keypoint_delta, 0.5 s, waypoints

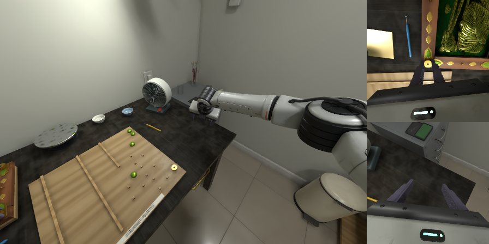R 105 443 525, 7 85 52, 93 14 -35, 96. L -592 469 100, 0 100 0, -83 0 55, 23. Base. Camera 529, 0 65 76, 100 0 0

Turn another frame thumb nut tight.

R500500500 L500500501537500495463500502 B500500500
